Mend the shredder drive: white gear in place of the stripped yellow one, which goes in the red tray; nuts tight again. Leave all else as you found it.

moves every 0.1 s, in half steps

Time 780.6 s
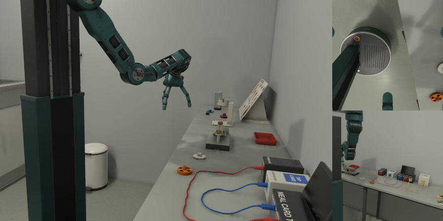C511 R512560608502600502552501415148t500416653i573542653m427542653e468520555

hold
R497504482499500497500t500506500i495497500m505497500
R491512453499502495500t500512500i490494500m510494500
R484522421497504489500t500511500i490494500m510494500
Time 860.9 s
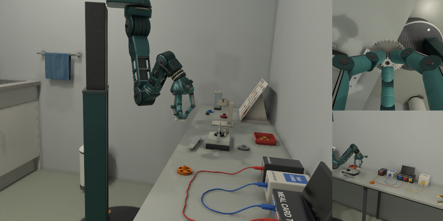C511 R519559551504600494407506535010t500488651i511506651m487508652e478551601

R457438503498516499500
R469456501497510501500
R486476501499504502500
R496492500
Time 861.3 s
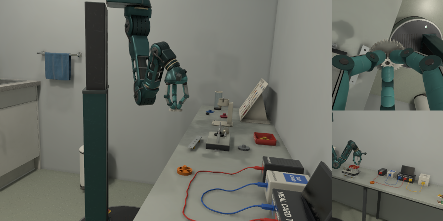C511 R514551551504600492409507541010t500488651i511506651m487508652e478549597

hold
Ri483491490m520487487
B501500502
R500500500500502500500i483491490m520487487 B505500509
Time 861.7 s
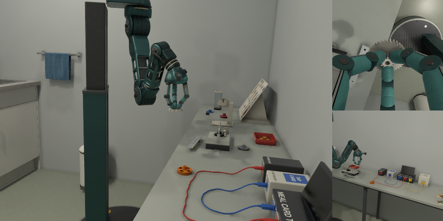C511 R514551551504600492409507541010t500488651i511506651m487508652e479549596

R500500500i483491490m520487487 B513500522
R503500502500500500500i482491489m520487486 B522501538
Ri482492489m520487486 B530501553
Ri482492490m520487487 B536502562
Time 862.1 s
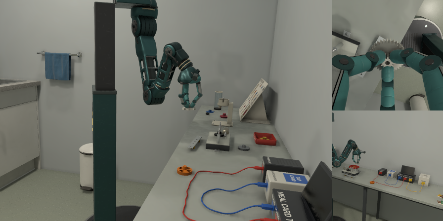C511 R532551562505600493405507529010t500488652i511506651m487508652e489549602

Ri482492490m520487487 B539502568
R502500504i482492490m520487487 B540503570
Ri482492489 B540503569
Ri482492489 B537502563
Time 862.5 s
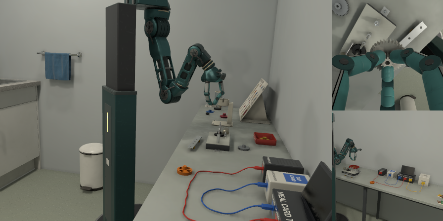C511 R559551587506600494401507509010t500488652i511506652m487508652e509549615

Ri482492489 B532502553
Ri482492489 B524501542
R495498497i482492489 B516501527
Ri482492489 B507501511
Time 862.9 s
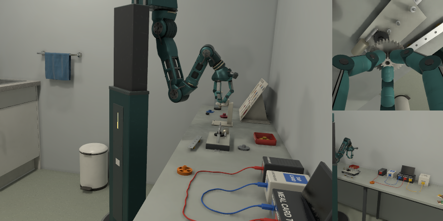C511 R572551602506600495400506497010t500488652i511506652m487508652e519549626

R494498494i482492490m520487487
Ri482492490m520487487
Rt499514492i482492489m520487486
R502500501t499514492i482492489m520487486
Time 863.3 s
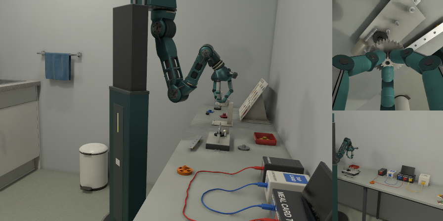C511 R571551601507600495400507498010t500488651i511506652m487508652e520549626

Rt499514492i482492489m520487486
Rt499514492i482492489m520487487
Rt499514492i482492489m520487487
Rt499514492i482492489m520487487
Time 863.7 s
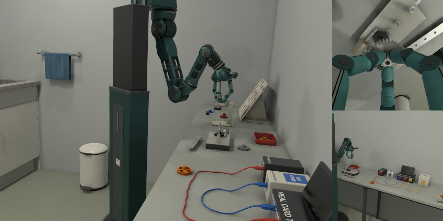C511 R571551601507600495400507498010t500488651i511506652m487508652e520549626

Rt499514493i482492490m520487487
Rt499514493i482492490m520487487
R500492500t499514493i482492490m520487487e500492500
R500476500t499515492i482492489m520487486e500476500
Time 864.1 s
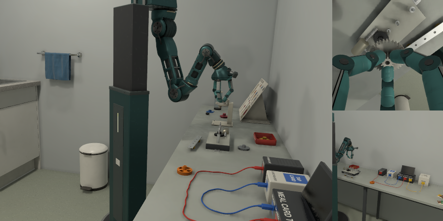C511 R571550601507600495400507498010t500488652i511506652m487507652e520549626

R500458500t499515492i482492489m520487487e503462499
R500450500t499515492i482492489m520487487e505456496
R500450500t499514492i482492489m520487487e506456494
R500456500t499514492i482493489m520487487e504458498
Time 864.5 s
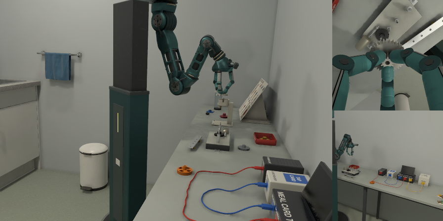C511 R571539601507600495400507498010t500488652i511506652m487508652e521539625

R500468500t499515492i482493489m520487487e493462505
Rt499514492i482493489m520487487e488476509
R499498502t499514493i482493490m520487487
Rt499514493i482493490m520487487
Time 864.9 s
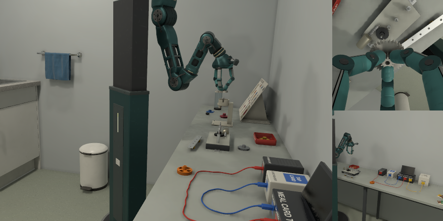C511 R571536601507600495400507498010t500488652i511506652m487508652e519534627

Rt499514493i482493490m520487487
Rt499515492i482493489m520487486
R500500500500498500500t499515492i482493489m520487486
R500518500502488501500t499515492i482493489m520487486
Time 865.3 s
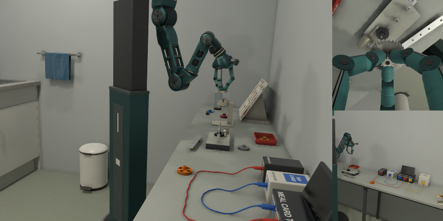C511 R571537601507600495400507496010t500488652i511506652m487508652e519534626

R500542500502474504500t499515492i482493489m520487487
R500562500502462504500t499515492i482493490m520487487
R503574499502454504500t499515492i482493490m520487487
R503582499502450504500t499515492i482493490m520487487
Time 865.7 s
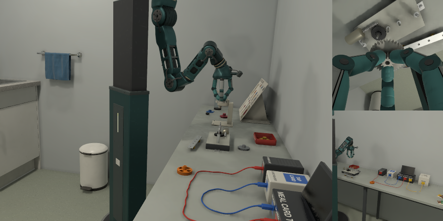C511 R571551601504600499406503467010t500488652i511506652m487508652e514536629

R503582499502450504500t499515492i482493489m520487486
R503582499504450505500t499515492i482493489m520487486
R503580499503450506500t499515492i482493490m520487487
R503576499501452505500t499515492i482493490m520487487
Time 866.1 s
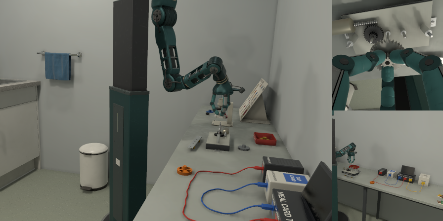C511 R572569601499600502425501434010t500488652i511506652m487508652e513536629

R503572499502458504500t499515492i482493490m520487487
R502556501502472501500t499515492i482493490m520487487
R500536500t499515492i482493490m520487487
R500516500t499515492i482493490m520487487
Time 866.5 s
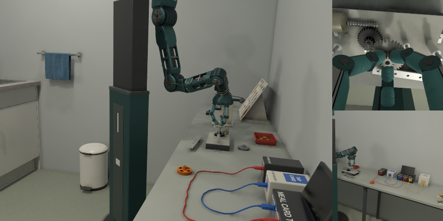C511 R572580601498600503437501422010t500488652i511506652m487508652e514536629

Rt499515492i482493489m520487486
Rt499515492i482493489m520487486
Rt499515492i482494490m520487487
R500500500t499515492i482494490m520487487
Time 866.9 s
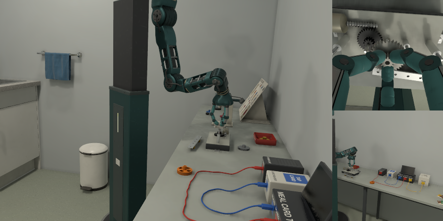C511 R572580601498600503437501423010t500488652i511506652m487508652e514536629

R497506501498500499500t499515492i482494490m520487487
R496512502495500497500t499515492i482494490m520487487
R499512502t499515492i482494490m520487487
R500510500t499515492i482494490m520486486
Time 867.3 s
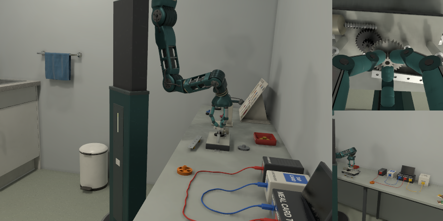C511 R572582601499600500437500423010t500488652i511506652m487508652e512537630

R498508499t499515492i482494490m520486486
Rt499515492i482494490m520486486
Rt499515492i482494490m520486486
Rt499515492i482494490m520486486
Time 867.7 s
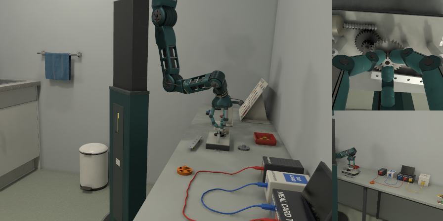C511 R572583601499600500437500423010t500488652i511506652m487507652e512537630

R499502502t499515492i482494490m520486486
R500512500t499515492i482494490m520486486
R500522500t499515492i482494490m520486486
R500528500t499515492i482494490m520486486
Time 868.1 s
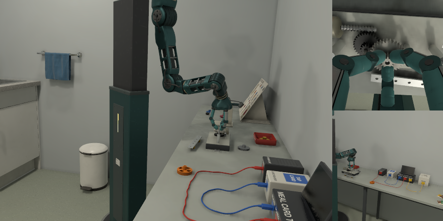C511 R572586601499600500437500423010t500488652i511506652m487508652e512537631

R500530500499500502500t499515492i482494490m520486486
R500524500t499515492i482494490m520486487
R498516499t499515492i482494490m520486486
R497508501t499515492i483494490m520486487
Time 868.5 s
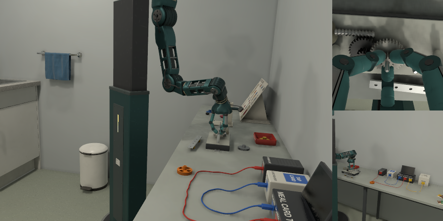C511 R572591601499600500437499423010t500488652i511506652m487508652e512537631

Rt499515492i483494490m520486486
Rt499515492i483494490m520486486
Rt499515492i482494490m521486486
Rt499512494i486495493m517488490
Rt500505498i494498498m507495497
R500500500t500499500i501500500m499500500
R500500500t500499500
R500498500t500498499i501501499m499501499
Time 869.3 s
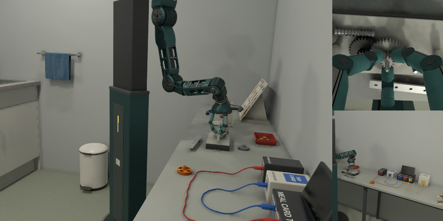C511 R572591601499600500437499423014t500486652i513507652m485508652e512537631

R500482500i502501499m498501499
R501462498t500495500i505503500m496503500
R511442493t500489500i510506500m491505500
R525432485t500484501i514508501m487508501
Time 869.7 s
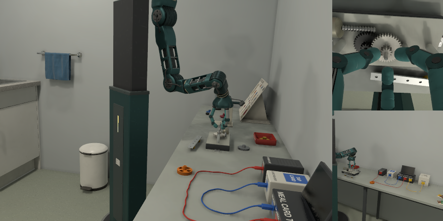C511 R573581600499600500437499423029t500477652i519511652m479512652e513536630

R554452467501502498500t500487501
R579484449501504498500m494503500
R586512444i503502500m498501500
R584530447498502499500
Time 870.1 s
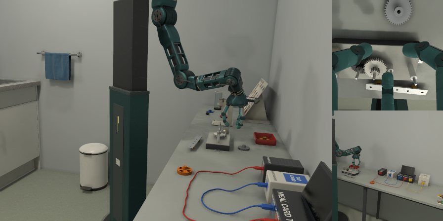C511 R590579590499600501435500424049t500467653i528516652m472516652e526530619

R565554460
R545574471499502497500
R526572483
R515556490
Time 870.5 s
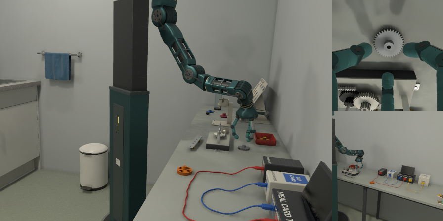C511 R599593584499600501434500425049t500467653i529517652m471516652e537522612

R506532497
R501512498
hold
hold
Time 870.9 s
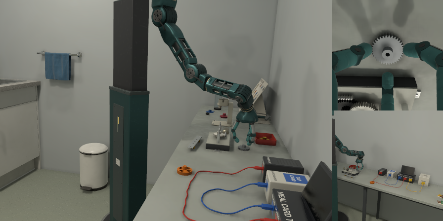C511 R599596584500600500434500425049t500467653i529517652m471516652e538521610

R497510501t500503500i498499500m502499500
R497522501500502500500t500509500i493496500m507496500
R498524499t500513500i490494500m510494500
R500520500t500513500i490494500m511494500
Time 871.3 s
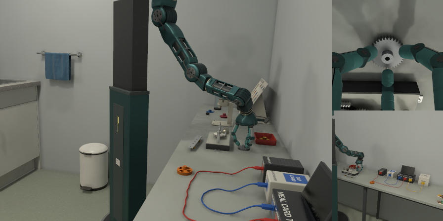C511 R599600584500600500434500425031t500477653i522512653m479512653e539520610

R500512500t500513500i489494500m511494500
Rt500506500i489494500m510494500
Rt500506500i495497500m505497500
Rt500502499m502499499
Rt500508496i492495495m509495495
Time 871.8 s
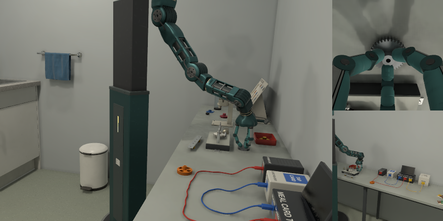C511 R599601584500600500434500425014t500486654i514508653m486508653e539520609

Rt500514493i484491490m516490490
R499494502t500517490i480488486m521488486
R499482502
R500474500t500516491
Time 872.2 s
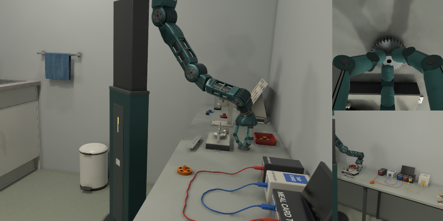C511 R599599584500600500434500425011t500488652i513508652m488507652e538521610

R500478500t500514492m519489488
R500486500
R500492500
hold
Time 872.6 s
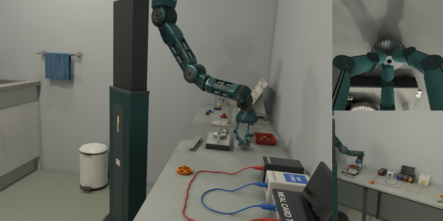C511 R599596584500600500434500425011t500489652i514508652m488507652e537521611

hold
R495478501
R488452505
R474430508499502502500
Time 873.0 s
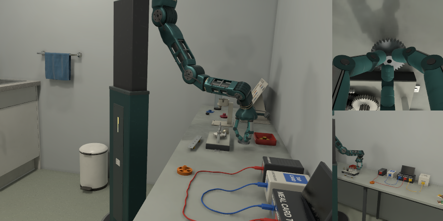C511 R598591584500600500434500425011t500488652i514508652m488507652e535523612

R460420513
R437436521498504499500
R418462529498508499500
R410484531497510501500
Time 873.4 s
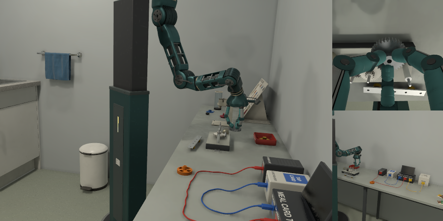C511 R585578588501600499431499428011t500488652i514508652m488507652e524531620

R414498528497508501500i479488486m519490488
R434508522497506501500m519490488
R460514513499504502500m519491488
R483512506m519491488
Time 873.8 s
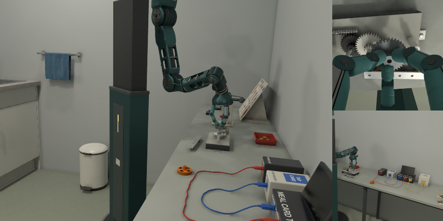C511 R570579593501600497427498431011t500488652i513508652m488507652e512536629

Rm520491488
Rm519491488
Rt500514493m519491488
Rm520491488
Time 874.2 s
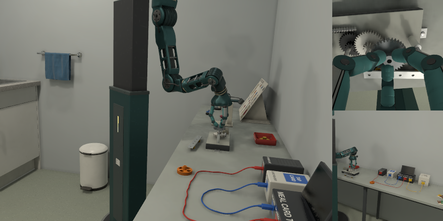C511 R570580593500600497427498431011t500488652i514508652m488507652e512536629

R498504499m520491489
R498510499m520491488
R500512500m520491488
R500510500m520491488
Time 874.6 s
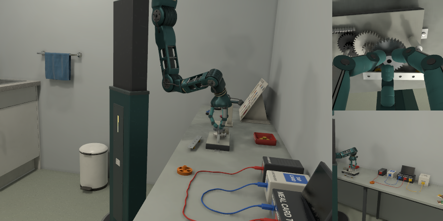C511 R570582593500600497427498431011t500488652i513508652m488507652e511536629

Rm520492488
Rm520492488
R500500500m520492488
Ri478488486m520492488
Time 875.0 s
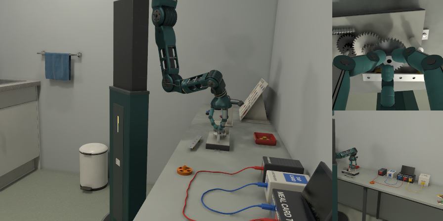C511 R570583593500600497427498431011t500488652i513508652m488507652e511537629

R500500500m520492488
R500508500m520492489
R500518500502500501500m520492489
R498522499m520492489
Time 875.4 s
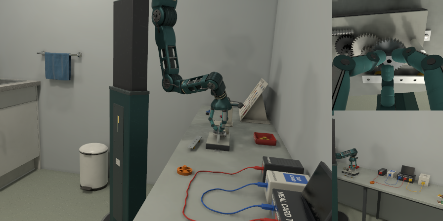C511 R570585593499600498427498431011t500488652i513508652m488507652e511537629

R498520499m520492488
R500514500t501514492m520492488
R500510500t501514492m520492488
Rm520492488
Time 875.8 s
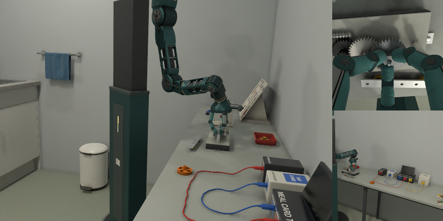C511 R570588593500600498427498431011t500488652i513508652m488507652e511537629

Rt501514493i478488486m520492488
R500502500502500501500t501514493m520493489
Rt501514493m520493489
R500500500500500500500t501514493m520493489
Rt501514493m520493489
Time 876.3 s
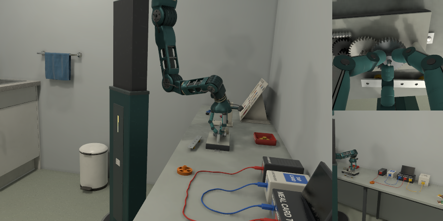C511 R570588593499600498427498431011t500488652i513508652m488507652e511537629

Rm520493488
R500502500t501510495i483491490m516495492
Rt500504498i494497497m506498497
R498500499t500499500i501500500m499500500
Rt500499500
R500496500t500498500i501501500m499501500
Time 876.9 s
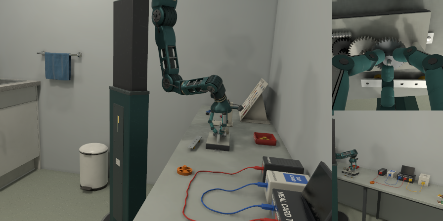C511 R570588593499600498427498431015t500486652i515509653m486508652e511537629

R500478500t500498500i502501500m498501500
R496458500t500493500i504503500m495503500
R469450498t500488500i509505500m490506500
R438456496503502499500t500484500i513507500m487508500
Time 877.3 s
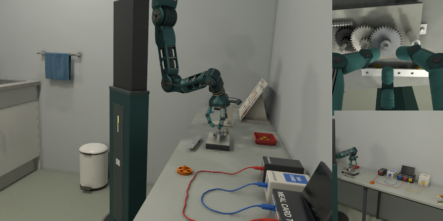C511 R565579593500600498427499432031t500477652i521512653m480512652e510537629

R412486495503504499500t500483500i515509500m485509500
R402518494502504501500t500484500i514508500m486508500
R417554495i509505500
R442578496502502501500
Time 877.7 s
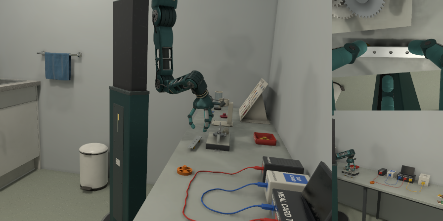C511 R547586592500600500425500433066t500459652i536521653m465520652e502538636

R464576498
R482558499
R493532500
hold
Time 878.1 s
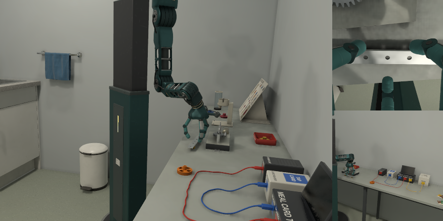C511 R543596591500600500425500434068t500458652i537521653m464521652e500539638

hold
R500500500
R500502500t500503500i497498500m502499500
R500510500t500508500i492495500m507496500
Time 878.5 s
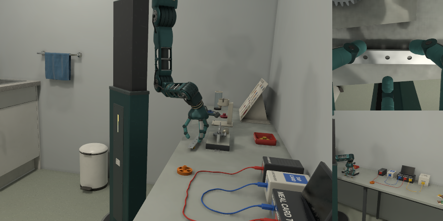C511 R543597591500600500425500434065t500460653i535520653m464521652e500539639

R500520500500502500500t500512500i489494500m510494500
R500524500t500512500i489494500m510494500
R500522500t500512500i489494500m510494500
Rt500502499i496498498m503498499
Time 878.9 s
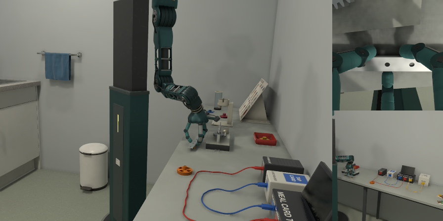C511 R543601591500600500425500434036t500474653i523513653m476514653e500539638

Rt500506498i492495497m507496498
R502500501t500506498i493496497m508495497
Ri493496497
R500500500
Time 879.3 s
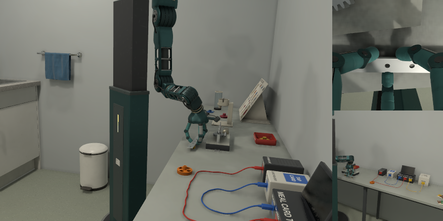C511 R543601591500600500425500434031t500477651i519511651m476514652e500539638

R500498500i495497498
R500486500m509495497
R500474500
R500480500i495497498
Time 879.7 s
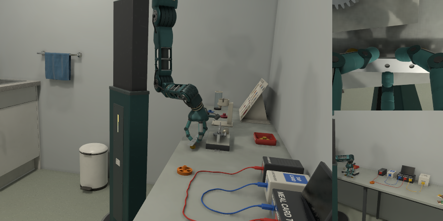C511 R543598591500600500425500434031t500478651i518510651m476514653e500539639

R500492500t500503498m510494496
Rt500504498i494496497m511494495
R500498500m512493495
R500496500
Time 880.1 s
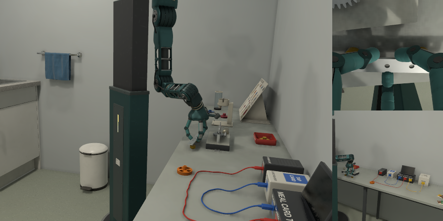C511 R543598591500600500425500434029t500478651i517510650m476514652e500539639

R500480500
R508464502
R534454509501494503500
R562452518502490504500
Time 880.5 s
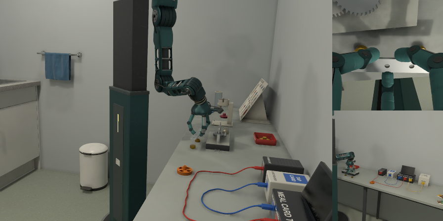C511 R548590593499600500427499432029t500479651i517510650m476514652e501539637

R580454526502492501500
R590458532502496501500
R588462531502494501500
R580468526502492501500
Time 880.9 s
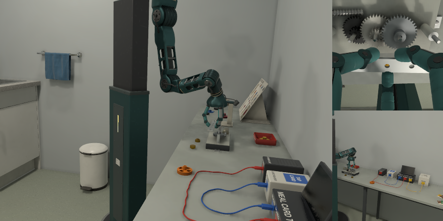C511 R567581599497600501430499428029t500478651i517510650m476514652e508537632

R558486515502490501500
R535502507503492502500
R515506502503496499500
R503502499501498498500
